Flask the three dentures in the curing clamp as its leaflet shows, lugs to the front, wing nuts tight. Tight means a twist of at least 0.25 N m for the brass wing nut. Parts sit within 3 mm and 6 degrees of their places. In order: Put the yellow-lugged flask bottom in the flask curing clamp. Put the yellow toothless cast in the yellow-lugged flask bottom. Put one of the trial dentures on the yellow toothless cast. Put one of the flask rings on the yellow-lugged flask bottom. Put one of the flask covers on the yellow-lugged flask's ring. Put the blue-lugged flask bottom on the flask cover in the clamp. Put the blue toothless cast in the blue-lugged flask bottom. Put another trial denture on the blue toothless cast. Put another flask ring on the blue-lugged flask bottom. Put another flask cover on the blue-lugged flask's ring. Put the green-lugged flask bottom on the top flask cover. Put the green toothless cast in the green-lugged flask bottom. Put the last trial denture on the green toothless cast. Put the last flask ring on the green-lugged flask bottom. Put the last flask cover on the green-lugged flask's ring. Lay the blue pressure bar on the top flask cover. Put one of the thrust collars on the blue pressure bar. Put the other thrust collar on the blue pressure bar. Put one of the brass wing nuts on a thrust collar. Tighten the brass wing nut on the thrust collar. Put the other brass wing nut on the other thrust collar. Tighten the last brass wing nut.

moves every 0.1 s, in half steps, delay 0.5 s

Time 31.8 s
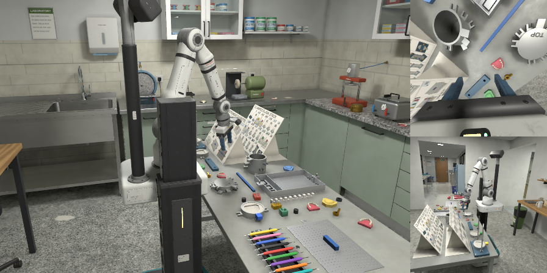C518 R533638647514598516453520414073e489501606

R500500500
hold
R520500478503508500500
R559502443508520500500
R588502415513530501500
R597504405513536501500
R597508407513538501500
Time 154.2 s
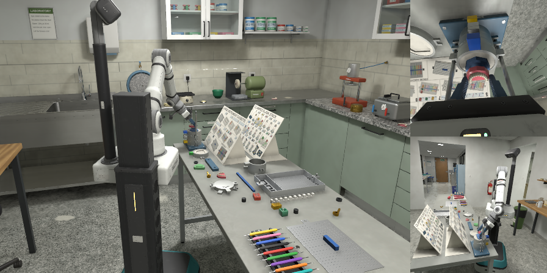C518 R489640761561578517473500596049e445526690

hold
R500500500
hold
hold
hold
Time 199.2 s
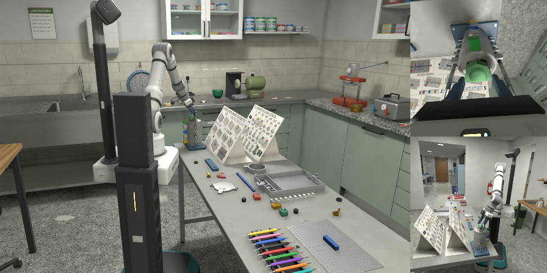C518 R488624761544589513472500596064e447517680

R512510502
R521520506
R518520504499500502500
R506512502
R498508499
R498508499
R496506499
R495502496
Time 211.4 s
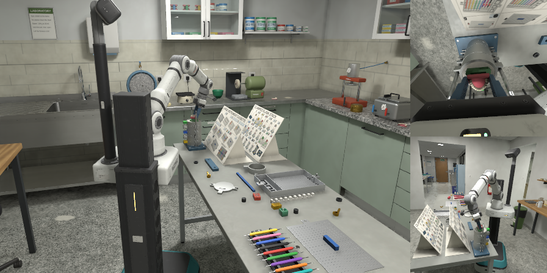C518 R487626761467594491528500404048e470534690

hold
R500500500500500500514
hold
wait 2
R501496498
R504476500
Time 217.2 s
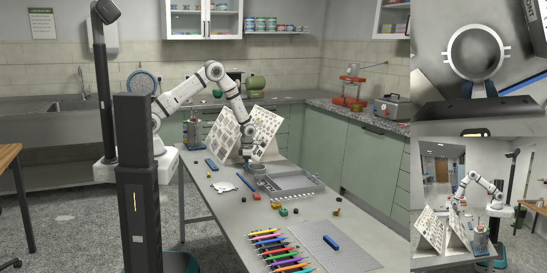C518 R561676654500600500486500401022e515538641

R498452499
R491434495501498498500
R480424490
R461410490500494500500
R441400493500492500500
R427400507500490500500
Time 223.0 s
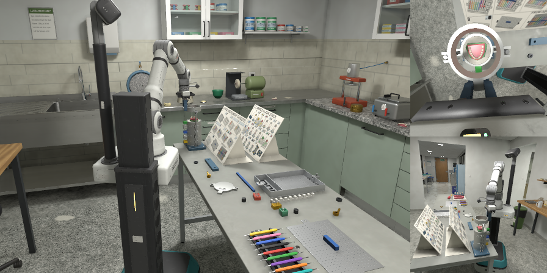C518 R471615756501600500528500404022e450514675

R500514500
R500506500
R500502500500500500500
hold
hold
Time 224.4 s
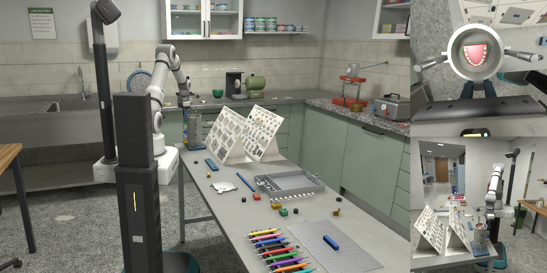C518 R471630756501600500528500404022e452519682

R501456496500500500540
R506448483500496500540
R514454467500492500540
R527468438500488500540
R540482408500486500540
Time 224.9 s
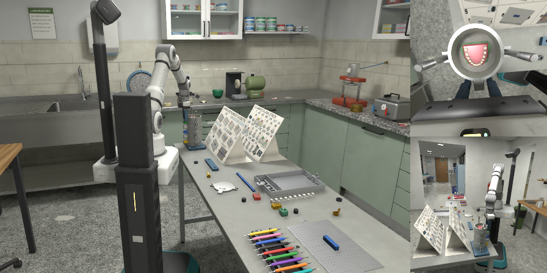C518 R471629756501600500528500404036e452519682

R544496393500484500540
R544506388497482501534
R542514386497480501500
R543520384498480499500
R540522380500482500500
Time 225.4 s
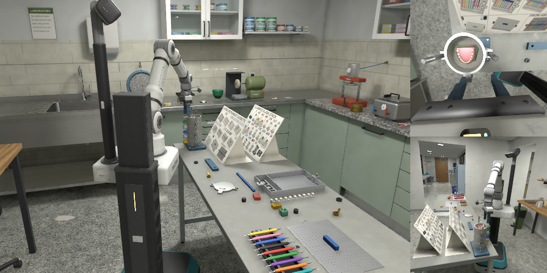C518 R476618747501600500534500406061e452513673

R539526382498482499500
R539530384498482499500
R537532384498482499500
R535534383498482499500
R535536383498482499500
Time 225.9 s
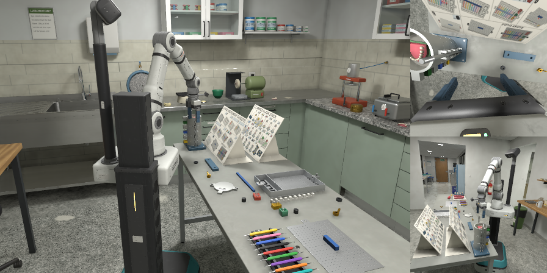C518 R488621716500600500550500413100e454504655

R537536384498482499500
R535538383498480499500
R534540385498480499500
R534542385498482499500
R532542384498482499500
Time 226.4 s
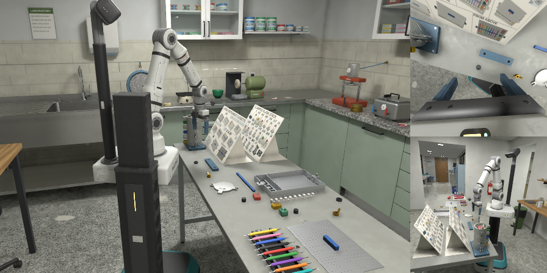C518 R498630685500600500564500423100e457500642

R530544383498482499500
R532546384498482499500
R532546384498482499500
R530548383498482499500
R530548385498482499500
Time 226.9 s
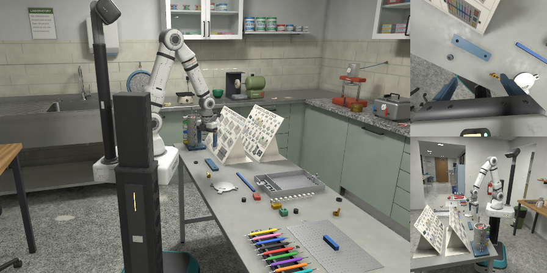C518 R507641654500600501576501436100e465501635

R530550385498482499500
R529550387498482499500
R526548395498482499500
R522544406498484499500
R517534432498490499500
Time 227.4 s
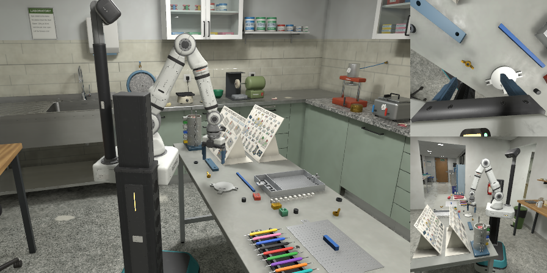C518 R515653623499600501586501450100e481506623

R512522457498494499500
R506512479
hold
hold
hold
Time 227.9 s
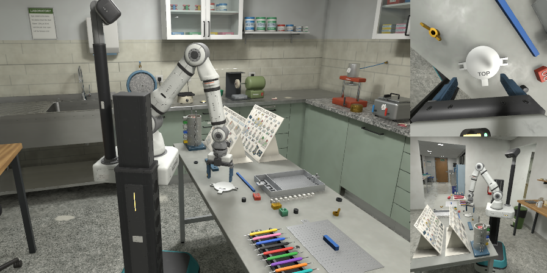C518 R522665597500600501593501464100e496516604

hold
R500514489500500500460
R497530480500500500460
R496538477500500500460
R495536483500500500460
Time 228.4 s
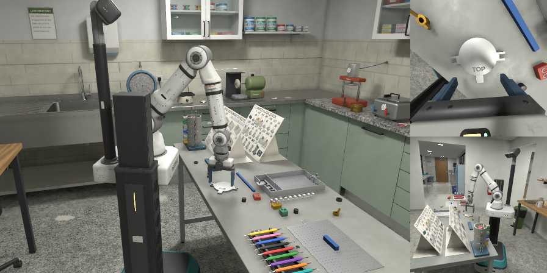C518 R523667593500600500594500466100e498519600

R496528492498500499460
R497520497498500499460
R500510500500500500467
R500502500
hold
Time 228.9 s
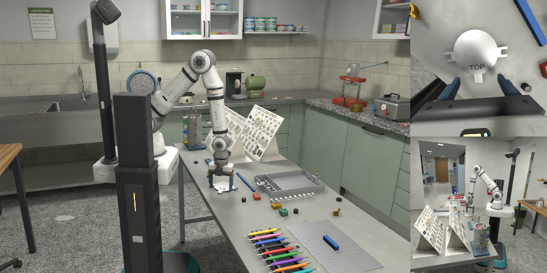C518 R522673589500600500594500466082e502523596

R500500500500500500460
R500500500500500500464
hold
hold
hold
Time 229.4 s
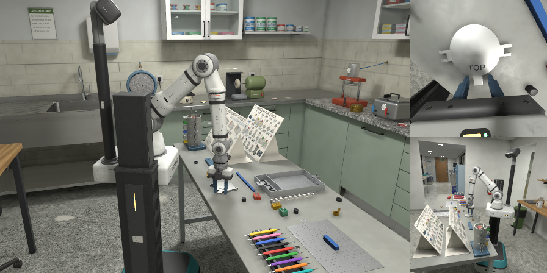C518 R522677588500600500594500466037e505527594

hold
R500474500
R499450502
R497436514501504498500
R493432530500508500500
R489424558500512500500
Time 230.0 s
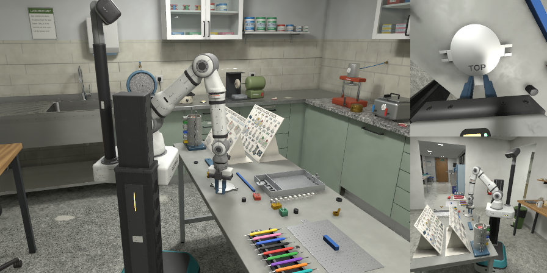C518 R522677588500600500594500466022e505527594

R483418586502516501500
R477418602502518501500
R475422608502518501500
R474426610503518499500
R474428612503520499500
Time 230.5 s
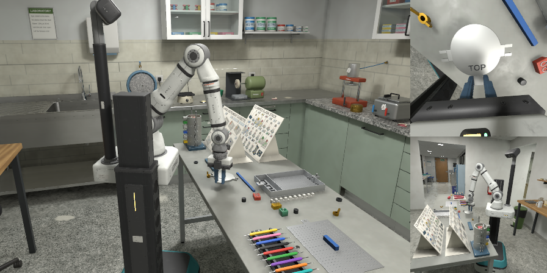C518 R521663592500600499592500462022e496517600

R472432616502520501500
R473436618504518501500
R473438620504518501500
R472442622503520499500
R469446623503520499500
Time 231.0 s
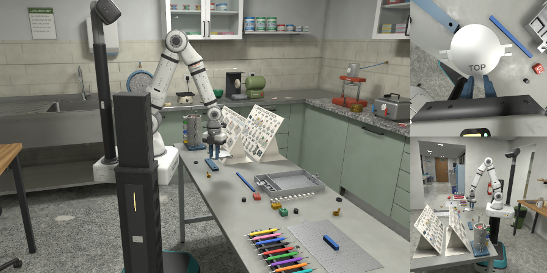C518 R514642620501600499585499447022e473502618

R471448626504520501500
R471452626504520501500
R468456627504518501500
R467458629504518500500
R467460631503520499500
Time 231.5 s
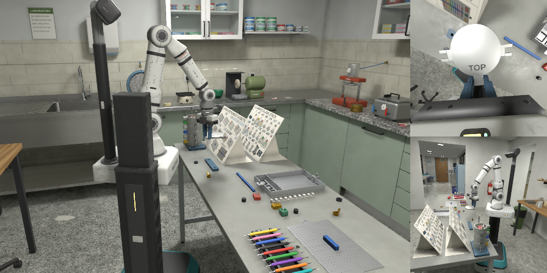C518 R506626651501600498574498433022e452497626

R467466631502520501500
R467470631504518501500
R466474632504518501500
R465476630503518499500
R467480624503518499500
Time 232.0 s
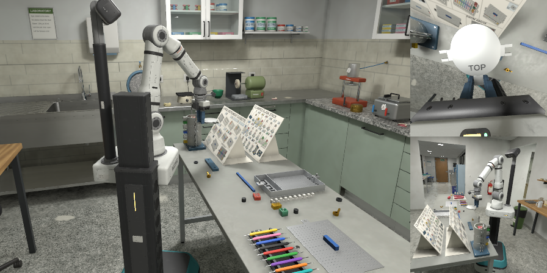C518 R497614684501600499561499421022e447497630

R468484620502518501500
R466490620502518501500
R465494624502516501500
R466498620503516499500
R469500608503516499500
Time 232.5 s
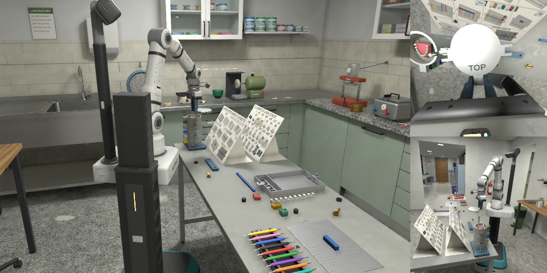C518 R487606717500600499547499412022e450500645

R478502577503512499500
R488504545
R494502521502502501500
R498500510
R499500504
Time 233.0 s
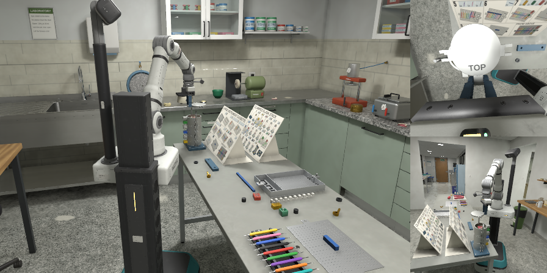C518 R478604749500600499532499405022e452509666

hold
R500498500501500498500
hold
hold
hold
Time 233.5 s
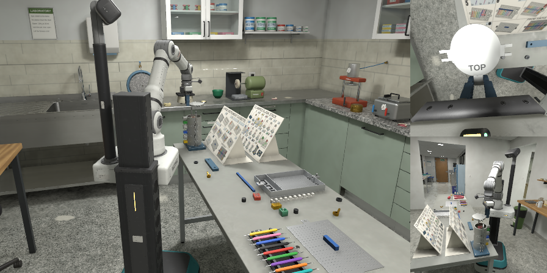C518 R475605758499600500528500404022e451514675

hold
R488504493
R477512487
R477514487
R484514492
R491514495500500500500
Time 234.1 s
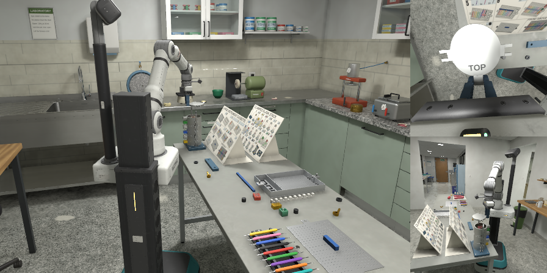C518 R475605758500600500528500404022e451514675

R497514497
R500512500
R500512500
hold
hold
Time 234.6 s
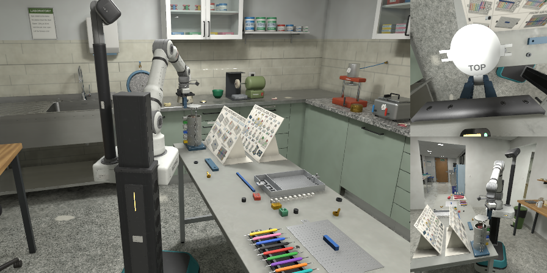C518 R471609756500600500528500404022e450513674

hold
hold
hold
R500520500
R500540500
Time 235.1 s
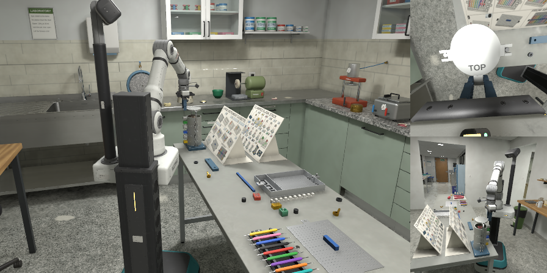C518 R470612756500600500528500404022e450514675

R500546500
R500536500
R501526498
R500516500
R500506500
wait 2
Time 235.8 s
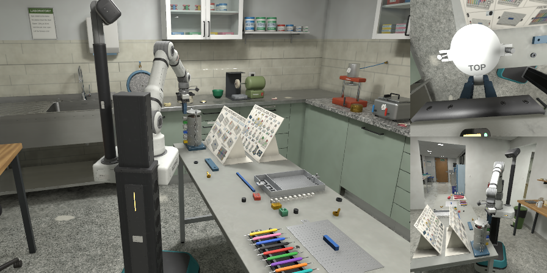C518 R470619756500600500528500404022e450515677

hold
R500500500500500500514
hold
hold
hold
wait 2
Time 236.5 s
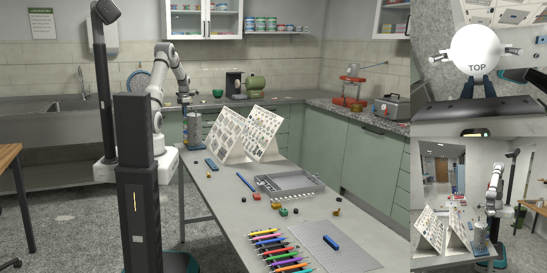C518 R470623756500600500528500404022e451517679

R501496498
R503482492500504500500
R505470481500510500500
R512472457500520500500
R520484435500528500500
R527498421500534500500
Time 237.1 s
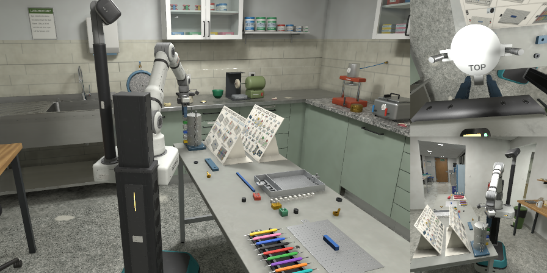C518 R470623756500600500528500404036e451517679

R532506414500538500522
R541518402500544500500
R547530390500550500500
R551542385500554500500
R552550387498556499500
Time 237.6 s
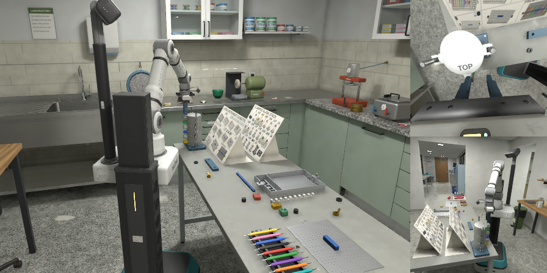C518 R473618748500600500515500401036e451512671

R553560392498556499500
R555566397500554500500
R556570401500554500500
R556576406498556499500
R556582408498556499500
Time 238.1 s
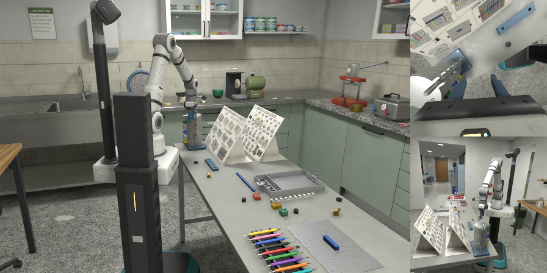C518 R484625721500600501472501404058e454505658

R555586414500554500500
R553584421501552498500
R548580433499546497500
R536560454498534499500
R522540474498522499500
